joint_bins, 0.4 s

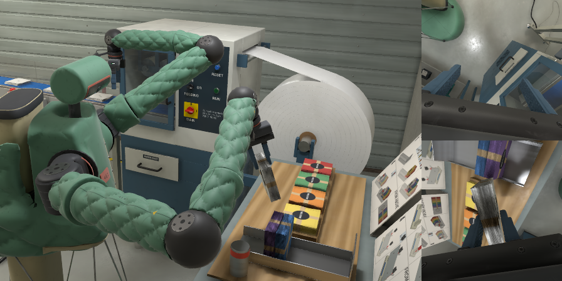R joints 103 48 -74 121 90 -102 -23, 666 -164 268, 36 -1 -93, -93 -10 -35, 31. L joints 123 12 57 132 50 86 28, 80 649 282, 0 0 -100, 0 100 0, 110. Torso joints 519. Base. Camera 452 -1373 837, 4 92 -38, 100 -3 4

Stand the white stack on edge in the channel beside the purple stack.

121 163 132 125 162 133 186 63 128 128 128 128 128 128 128 255 128 128 128 128
